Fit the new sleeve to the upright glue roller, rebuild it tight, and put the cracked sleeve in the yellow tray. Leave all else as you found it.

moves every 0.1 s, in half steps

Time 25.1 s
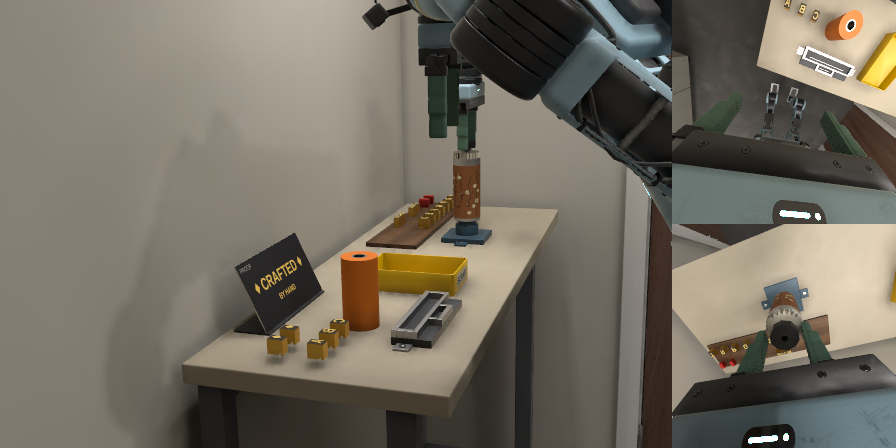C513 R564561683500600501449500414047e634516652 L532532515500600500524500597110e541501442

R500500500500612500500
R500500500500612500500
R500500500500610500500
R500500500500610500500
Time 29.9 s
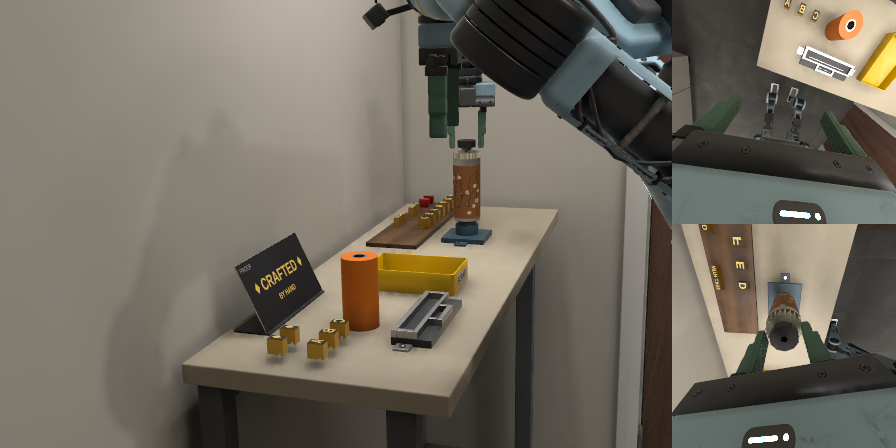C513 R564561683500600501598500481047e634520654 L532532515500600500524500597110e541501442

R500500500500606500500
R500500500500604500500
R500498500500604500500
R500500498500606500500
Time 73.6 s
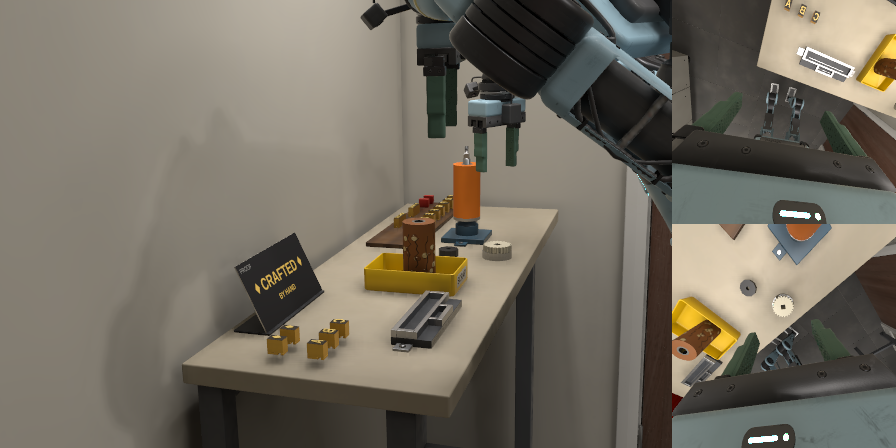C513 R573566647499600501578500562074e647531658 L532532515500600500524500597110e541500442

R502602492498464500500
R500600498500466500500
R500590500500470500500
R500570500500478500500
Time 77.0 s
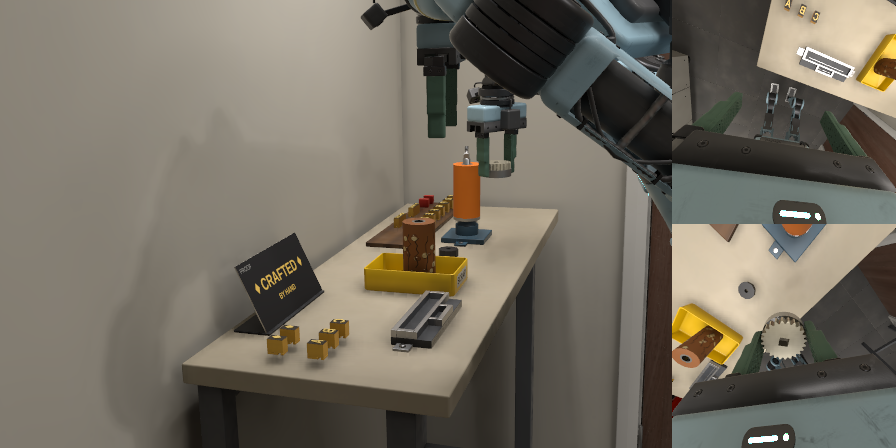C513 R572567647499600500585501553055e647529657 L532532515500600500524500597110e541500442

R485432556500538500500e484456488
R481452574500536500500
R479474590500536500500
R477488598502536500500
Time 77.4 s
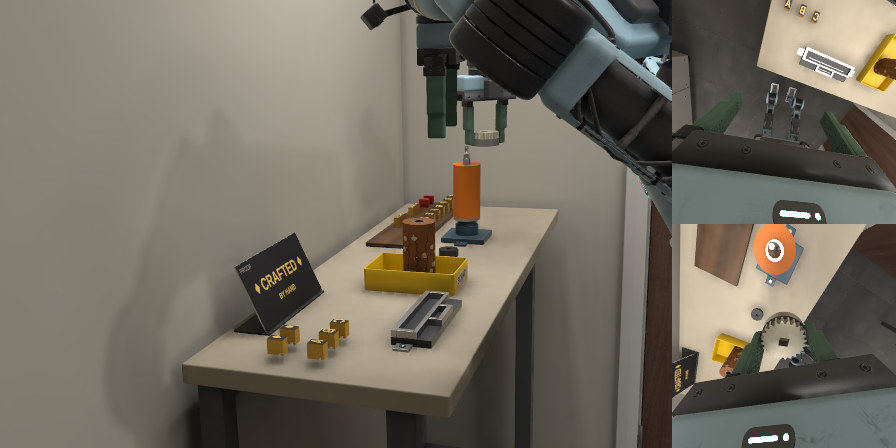C513 R569556660499600499595501531055e643520655 L532532515500600500524500597110e541501442

R479498596502532500500
R481502584502524500500
R485502564502518500500
R488502542502512500500
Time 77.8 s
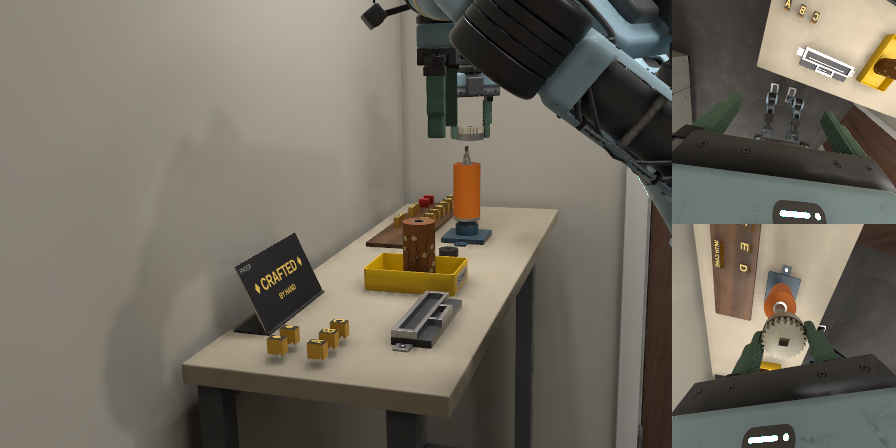C513 R565555680500600500600500508055e636516653 L532532515500600500524500597110e541501442

R494500522500506500500
R498500508500502500500
hold
hold
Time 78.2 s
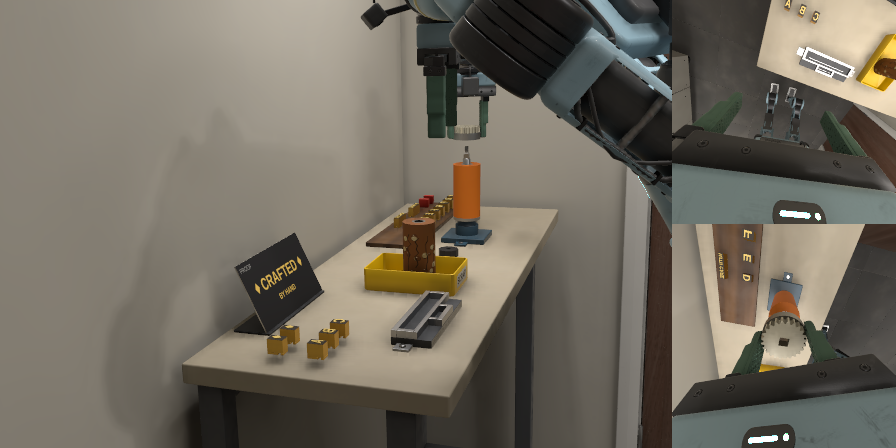C513 R564556683500600500600500505055e634516653 L532532515500600500524500597110e541501442

hold
hold
R502510498
R502522498
R500528500500502500500
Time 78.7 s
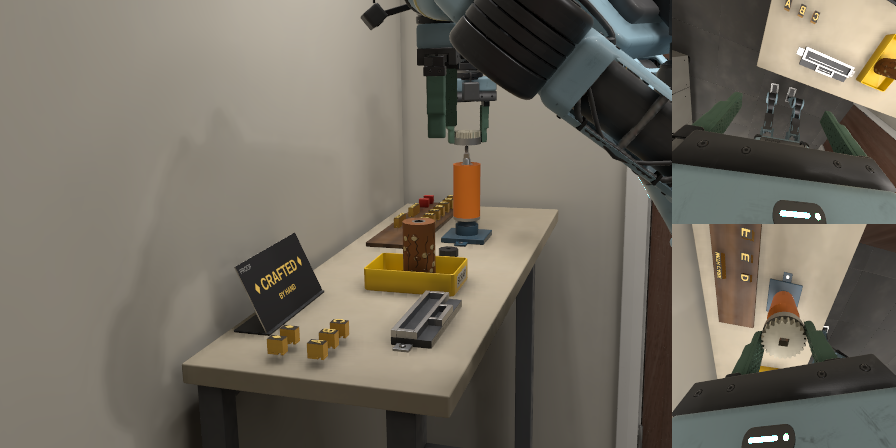C513 R565559683500600500600500505055e634517653 L532532515500600500524500597110e541501442

R500526498
R500526498
R500524500
R500524500
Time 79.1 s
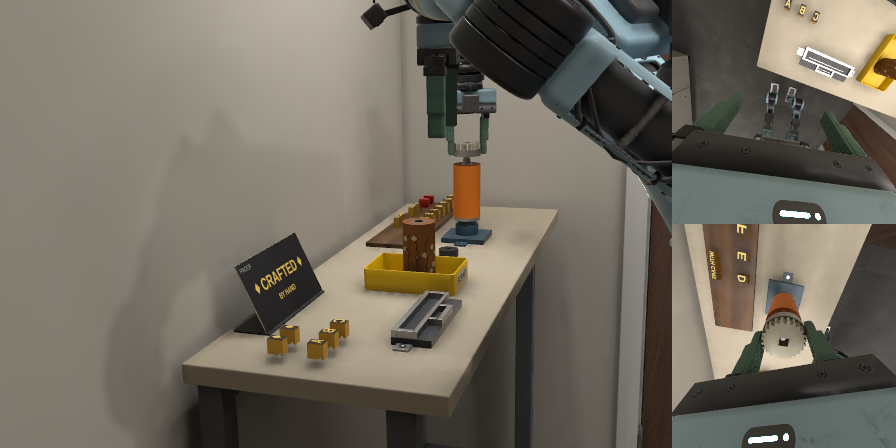C513 R564565683500600500600500505055e635519654 L532532515500600500524500597110e541501442

R500524500
R502522500
R502518500
hold
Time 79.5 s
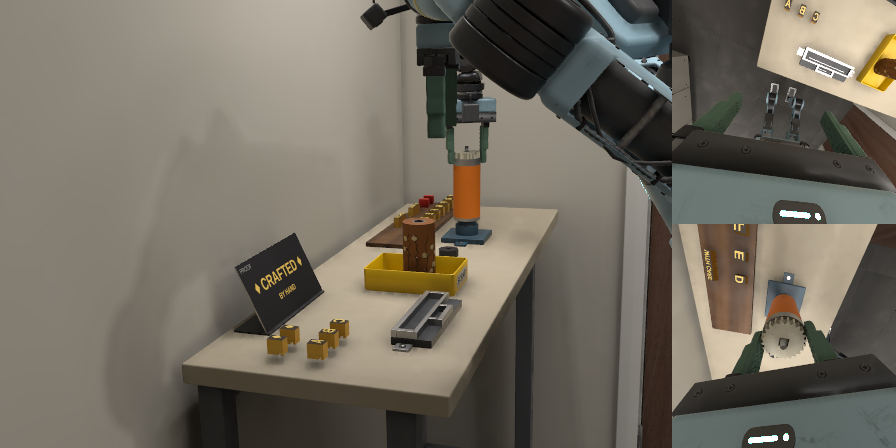C513 R564569683499600500600501505055e636521655 L532532515500600500524500597110e541501442

R502504500
hold
hold
R500498500
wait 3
R500500500500500500514
hold
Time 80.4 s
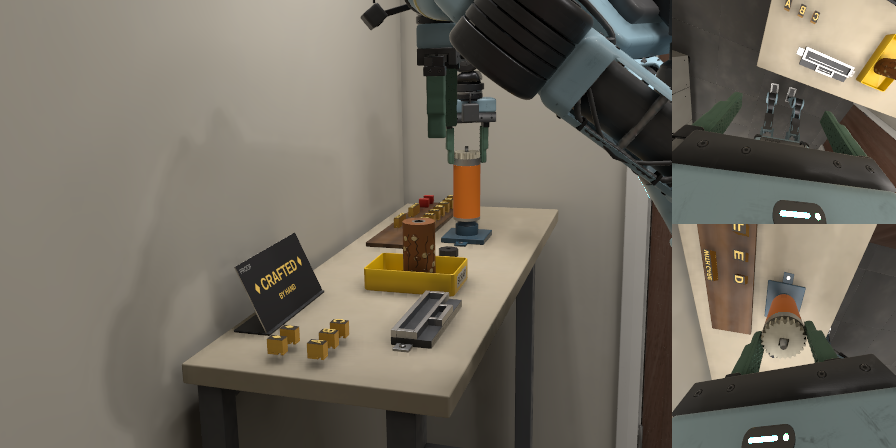C513 R564569683500600500600500505062e636521655 L532532515500600500524500597110e541501442

hold
hold
R500492500500498500500
R502474500500490500500
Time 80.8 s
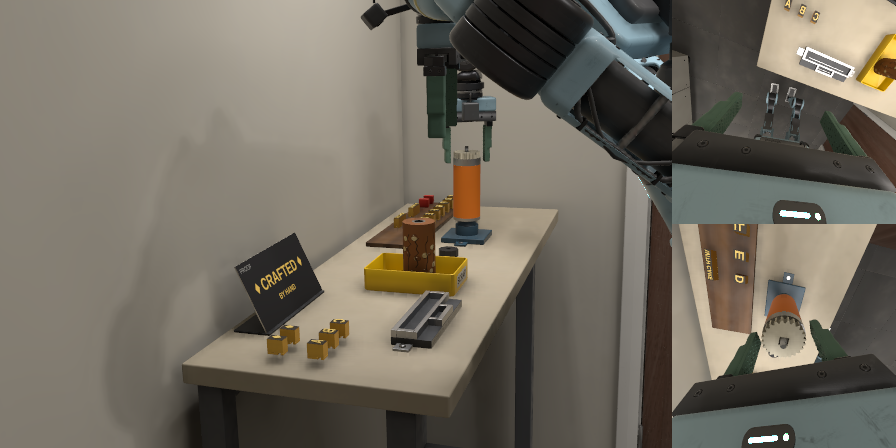C513 R564568683500600500600500506069e636521655 L532532515500600500524500597110e541501442

R498452494500482500487
R494436480500474500500
R484438460500468500500
R473464430500466500500
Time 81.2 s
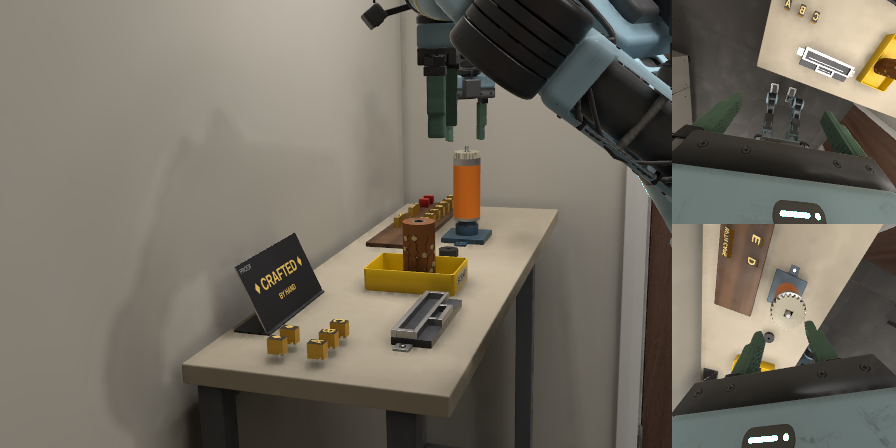C513 R562555677499600500597501526056e634516653 L532532515500600500524500597110e541501442

R463492406500466500500
R461506396500466500500
R463514402500464500500
R467530414500464500500
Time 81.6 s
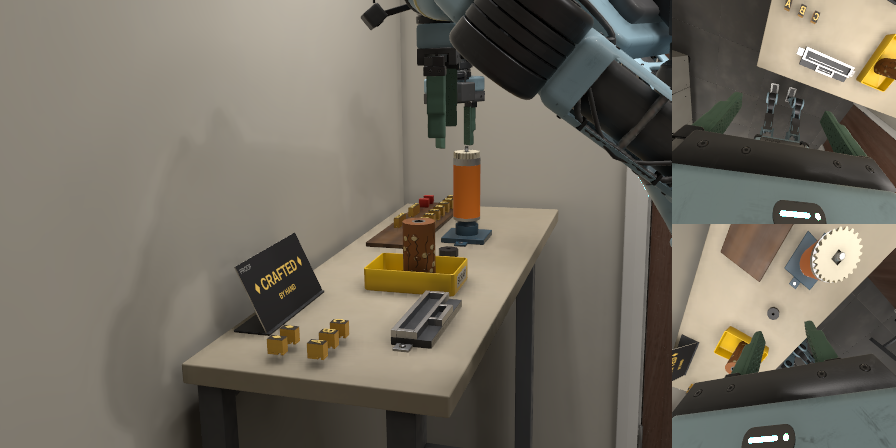C513 R554557656500600501586500551056e631512651 L532532515500600500524500597110e541501442

R473550430498462500500
R479570448498462500500
R488586466498464500500
R494600484498464500500
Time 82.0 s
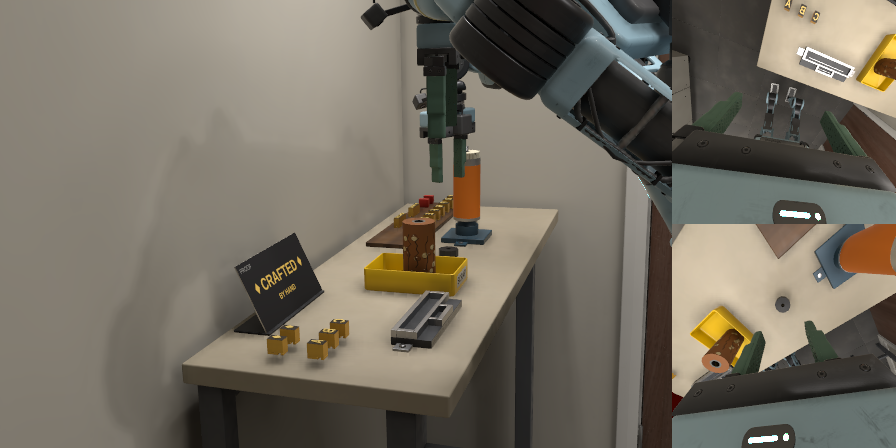C513 R550570646500600500571500570056e626514652 L532532515500600500524500597110e541501442

R498606494500466502500
R500602500500470502500
R502588500500474500500
R502564500500480500500
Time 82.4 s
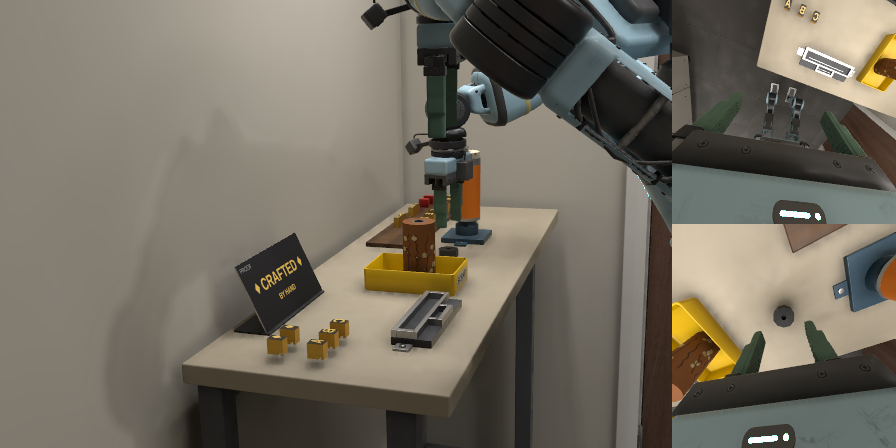C513 R550592646500600500553500585056e624522654 L532532515500600500524500597110e541501442

R500540500500488502500
R500518500
R500504500500498500500
hold
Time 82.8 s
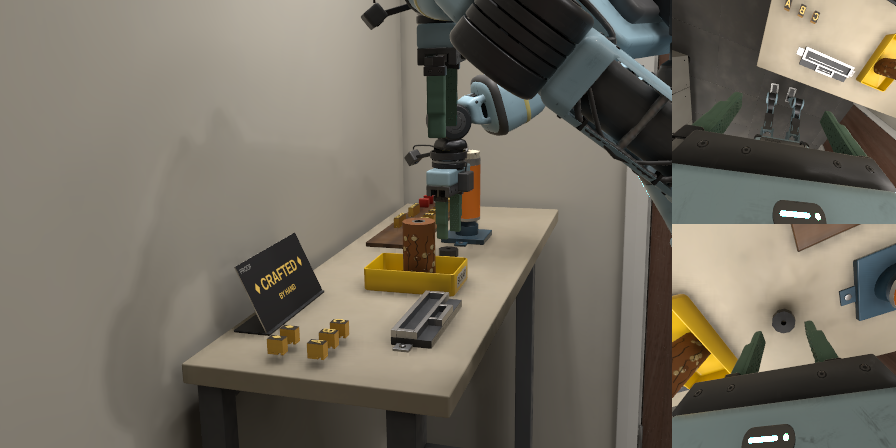C513 R550597646500600500548500588056e624524655 L532532515500600500524500597110e541501442

hold
hold
R500514500
R498530500
R500540502
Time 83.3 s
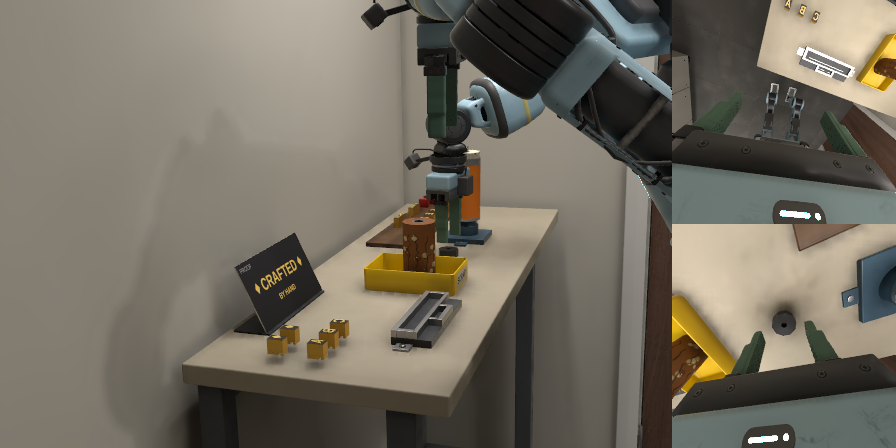C513 R550600646500600501548500588056e623524655 L532532515500600500524500597110e541501442

R500540502498502500500
R500536500
R500528500
R500516500
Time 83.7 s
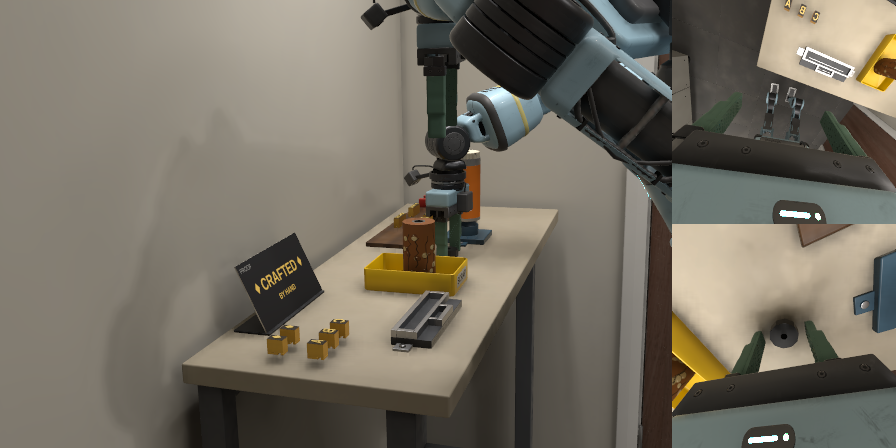C513 R549608646500600500549500587056e621526655 L532532515500600500524500597110e541501442

hold
hold
R500500500500500500468
hold
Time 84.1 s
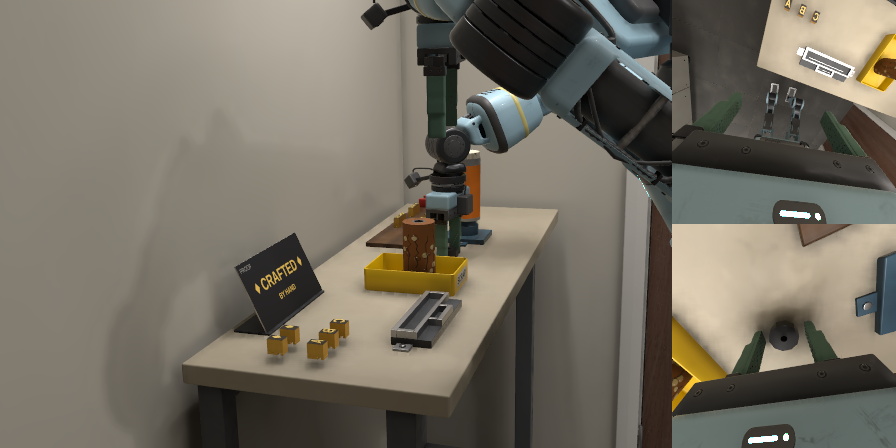C513 R549608646500600500549500587055e621527655 L532532515500600500524500597110e541501442

hold
hold
R500496500
R500478500
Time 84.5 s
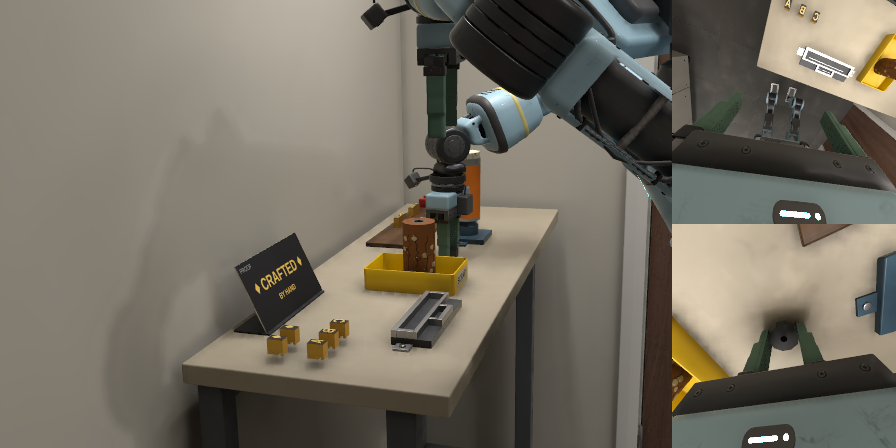C513 R549608646500600500549500587035e621527655 L532532515500600500524500597110e541501442

R500454500500504500500
R500426500500506500500
R500408500500508500500
R498396500500510500500
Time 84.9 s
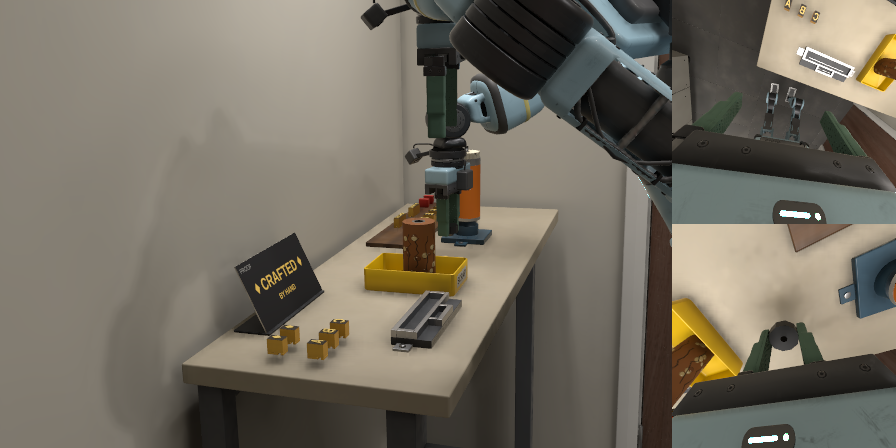C513 R549594646499600500552501585035e624523655 L532532515500600500524500597110e541501442

R500394500500510500500
R500394502502508498500
R502394506502510498500
R504396516500512500500
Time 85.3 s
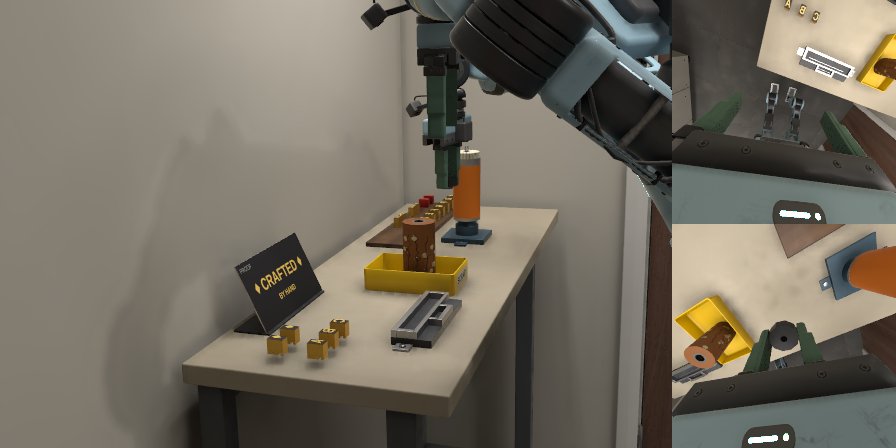C513 R550571646500600500558500581035e626515652 L532532515500600500524500597110e541501442

R512404532500512500500
R521420556500512500500
R529440578500512500500
R535468594500512500500
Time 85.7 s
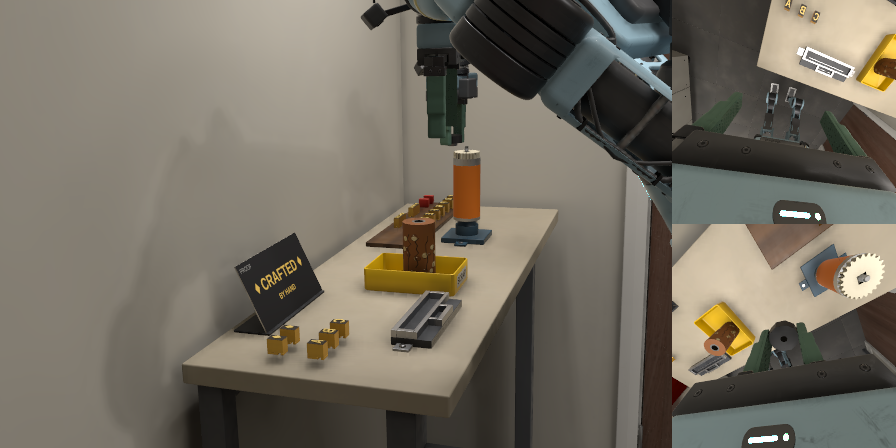C513 R554553657499600500566501575035e630512651 L532532515500600500524500597110e541501442

R537488598502510498500
R537500594502508498500
R533502586502508500500
R525502566500506500500
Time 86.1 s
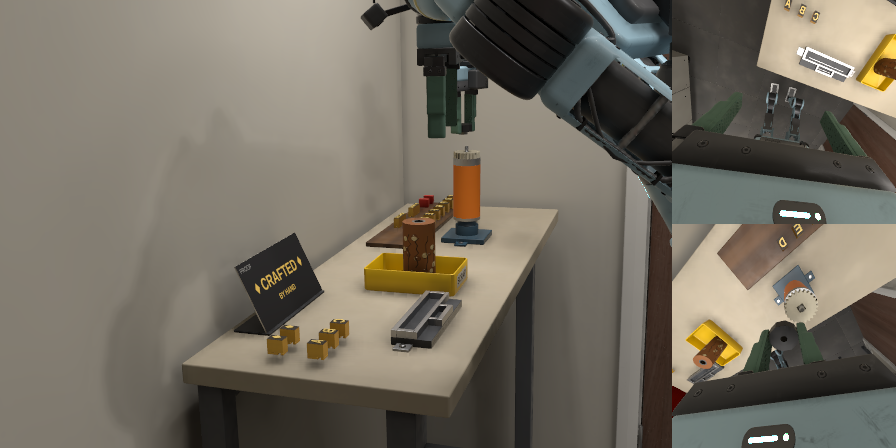C513 R562552677499600500571501571035e633515653 L532532515500600500524500597110e541501442

R516502544500504500500
R508502522
hold
hold
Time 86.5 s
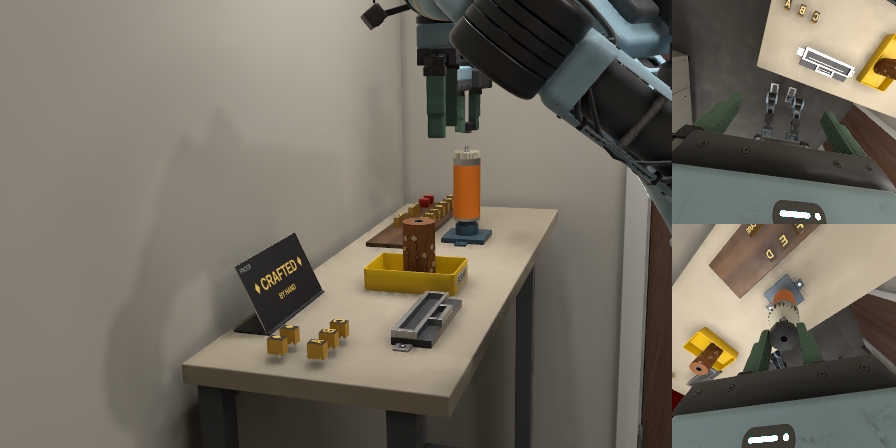C513 R565552683499600500572501569035e633516653 L532532515500600500524500597110e541501442

hold
hold
R500516500
R500532498
R500536500
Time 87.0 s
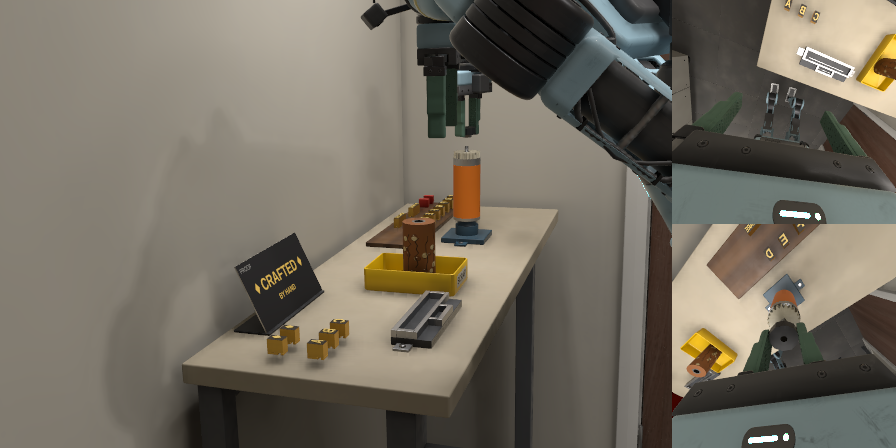C513 R564556683500600500572500570035e634518654 L532532515500600500524500597110e541501442

R500528500
R500522498
R500520498
R500512500
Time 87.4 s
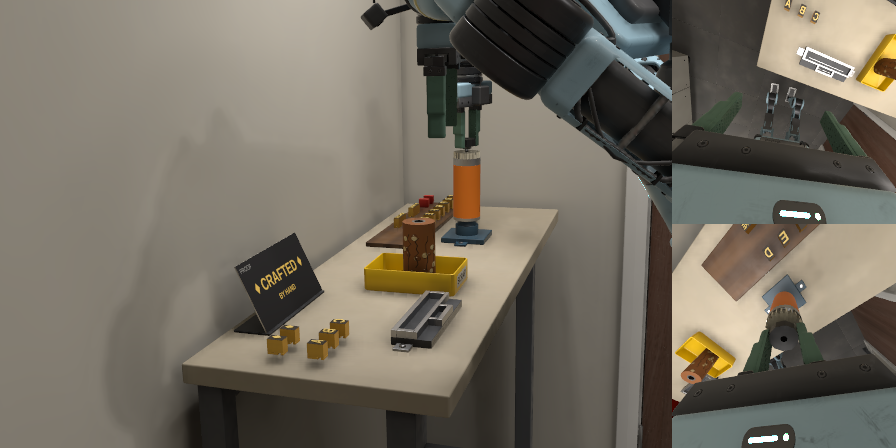C513 R564561683499600500572501570035e635520655 L532532515500600500524500597110e541501442

R502504498500506500500
R502504500500532500500
R502504498500564498500
R502506498500588498500
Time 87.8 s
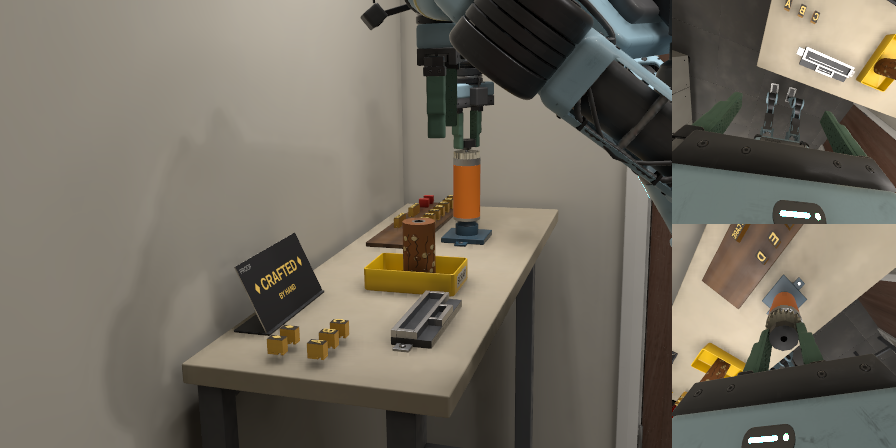C513 R564561683499600500586500551035e635520655 L532532515500600500524500597110e541501442

R502506498500604500500
R502506498498610500500
R502506498498612500500
R502506498498612500500
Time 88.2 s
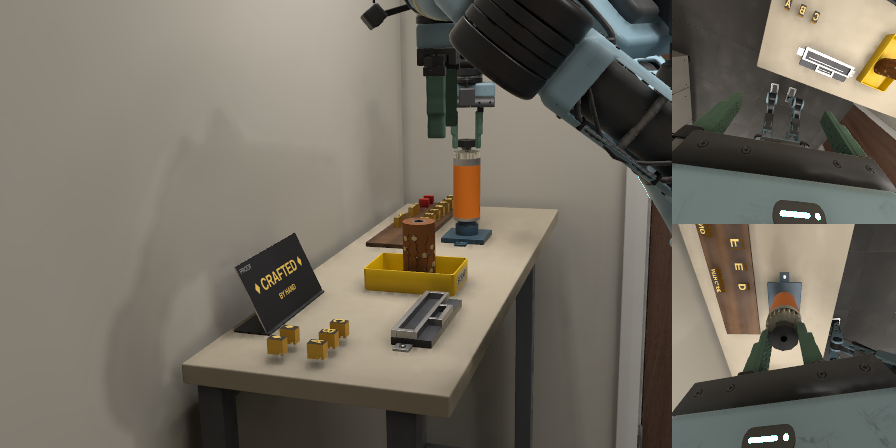C513 R564561683499600501599501486035e635518654 L532532515500600500524500597110e541501442

R502506498498612500500
R502506498498612500500
R502506498498612500500
R502506498498612500500
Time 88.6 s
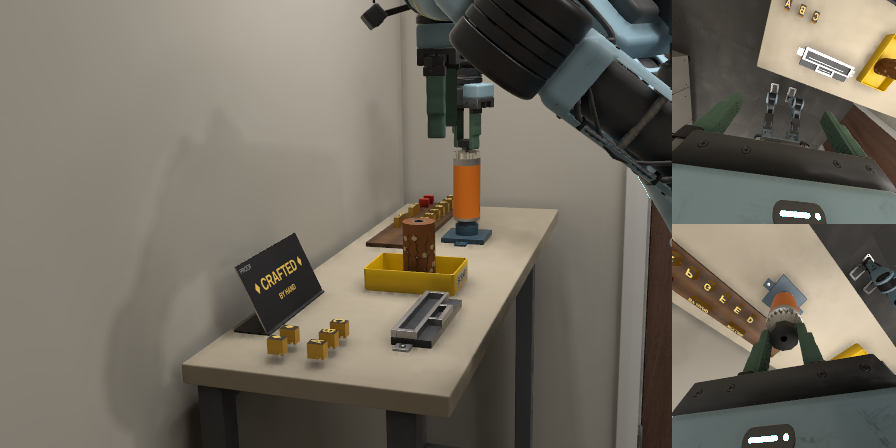C513 R564561683500600501548501412035e635516653 L532532515500600500524500597110e541501442

R502506498498610500500
R502506498498612500500
R502506498498612500500
R502506498498612500500e502484492
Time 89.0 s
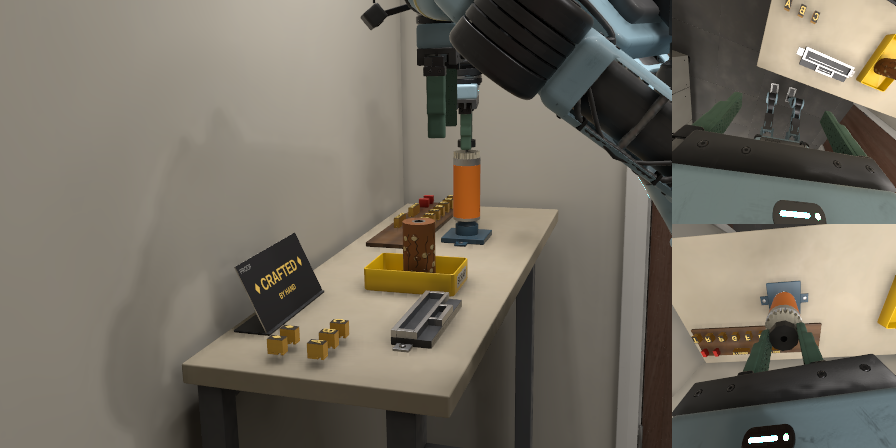C513 R564561683500600501470501405035e634514652 L532532515500600500524500597110e541501442

R502506498498612500500
R502506498498612500500
R502506498498612502500
R502506498500612502500
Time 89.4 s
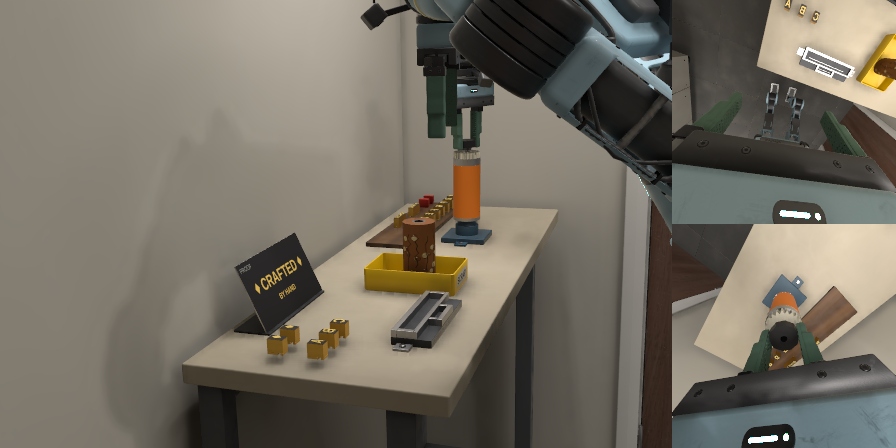C513 R564561683500600500415500448035e634510650 L532532515500600500524500597110e541500442

R502506498500612500500e498480488
R502506498498612500500
R502506498498612500500
R502506498500612500500
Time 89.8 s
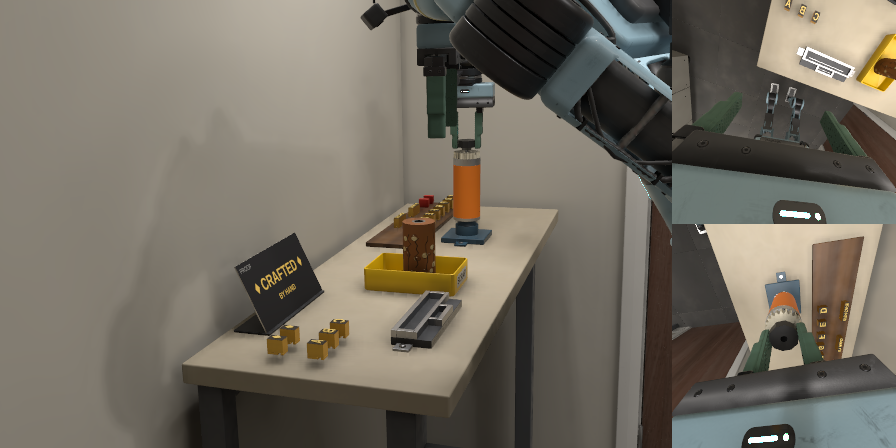C513 R564561683500600500407500536035e632505647 L532532515500600500524500597110e541501442

R502506498500612500500e494474482
R502506498500612500500
R502506498500608500500
R502506498500586500500
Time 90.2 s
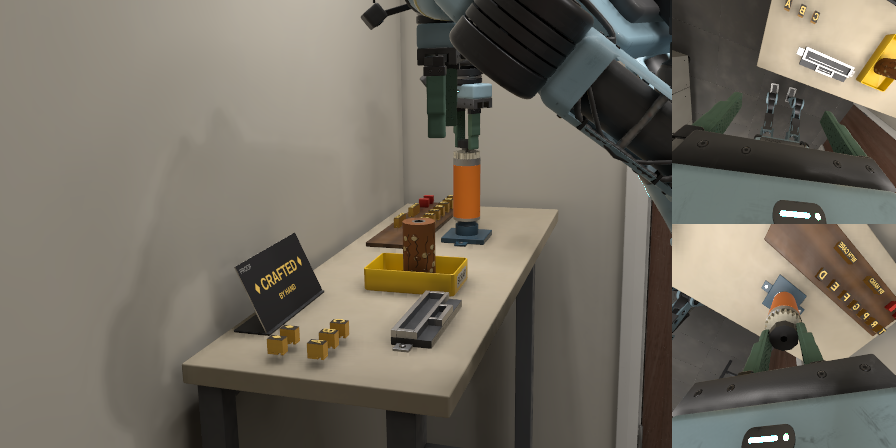C513 R564561683500600500462500592035e630500644 L532532515500600500524500597110e541500442

R502506498500560500500
R502506498500534500500
hold
hold
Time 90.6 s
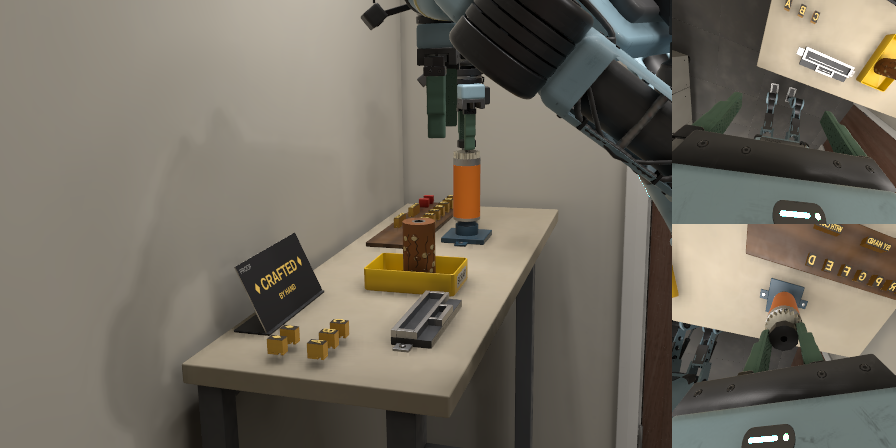C513 R564561683500600500489500599035e629499642 L532532515500600500524500597110e541500442

R500500500
hold
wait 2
R502502498500484500512
R502506498500464500500
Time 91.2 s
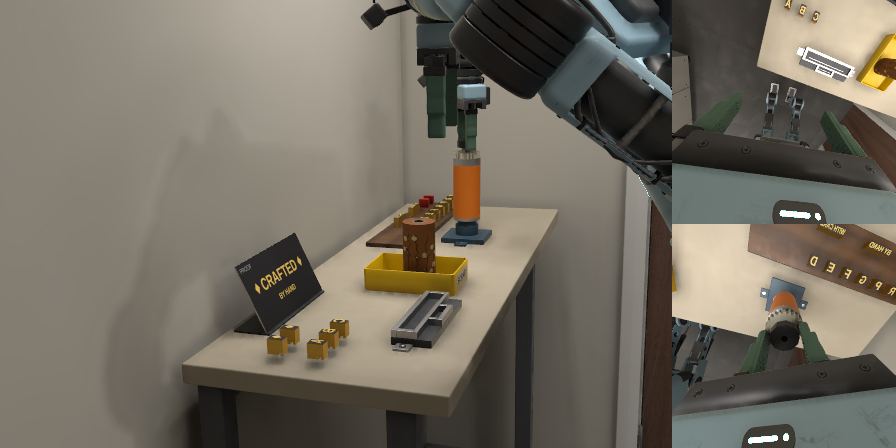C513 R565561683500600500481500598047e630499643 L532532515500600500524500597110e541500442

R500504498500436500500
R500502500500410500500
R500500500500398500500
R500500500500396500500
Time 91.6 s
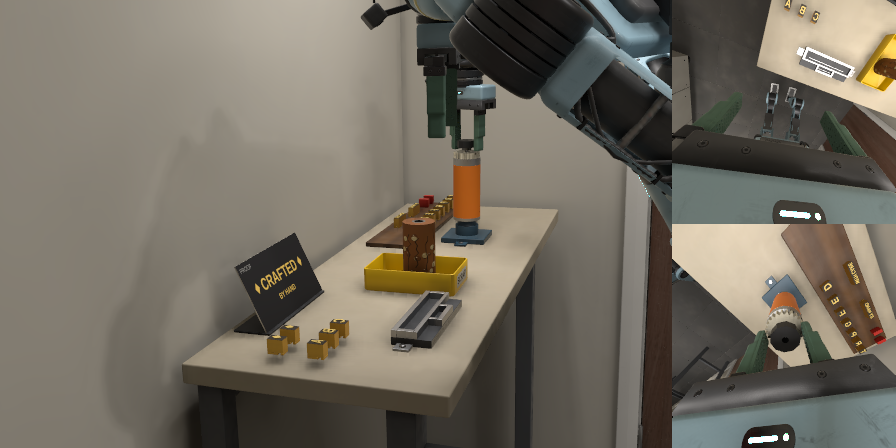C513 R565562683500600500425500566047e632503646 L532532515500600500524500597110e541500442

R500498500500396500500e506518512
R500500500500396500500
R500500500500394500500
R500500500500396500500
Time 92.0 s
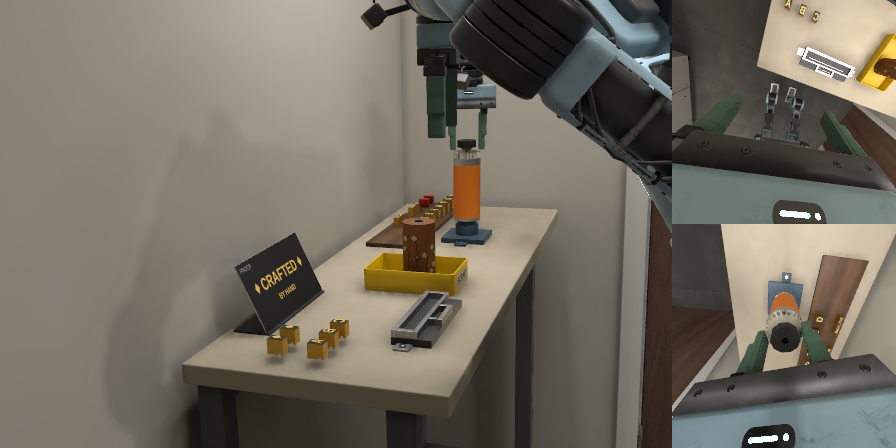C513 R565562683500600501400500495047e634508649 L532532515500600500524500597110e541501442

R500500502500396500500
R500500500500394500500
R500500500500396500500
R500498500500396500500
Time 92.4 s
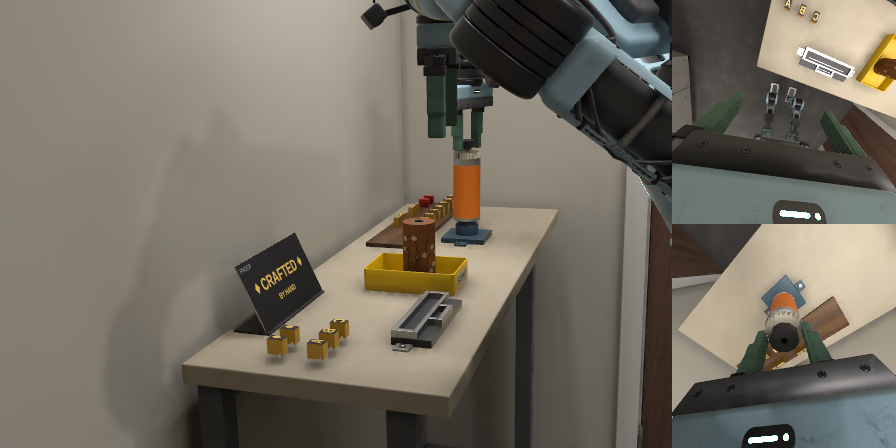C513 R565561683499600500432500426047e635512651 L532532515500600500524500597110e541501442

R500500500500396500500
R498500500500396500500e498506504
R500500500500396500500
R500498500500396500500
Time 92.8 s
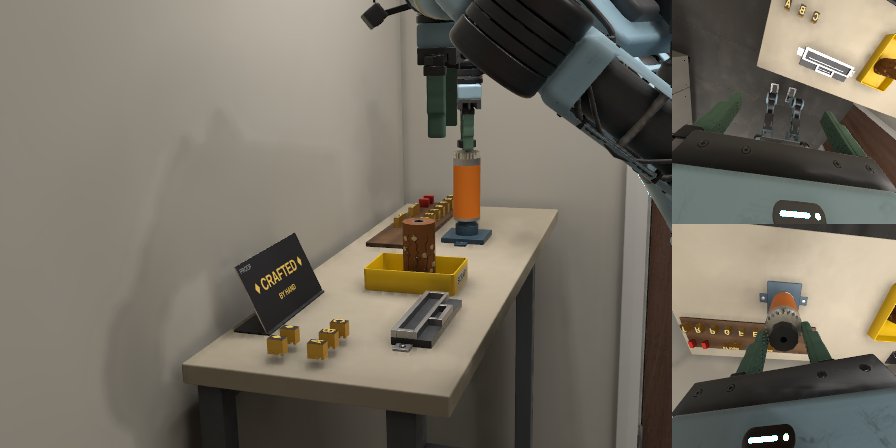C513 R565561683499600500503500400047e635514653 L532532515500600500524500597110e541500442

R500500500500396500500
R500500502502394500500
R500500500502396500500
R500500500500396500500
